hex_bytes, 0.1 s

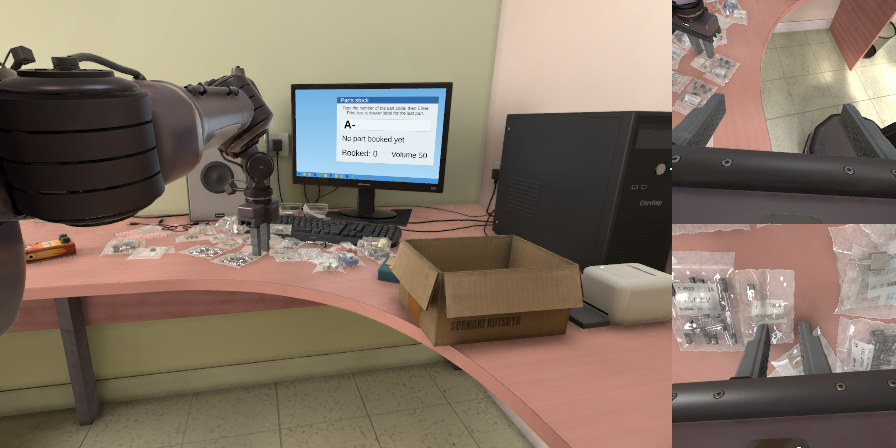R -183 308 884, 0 100 2, 38 -2 92, 27. L -497 44 703, 81 58 -12, -11 -6 -99, 110. Camera 321, 0 26 96, 100 -1 0

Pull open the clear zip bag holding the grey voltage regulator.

8047FD80A800800800BFD7FF8077FC800800800000
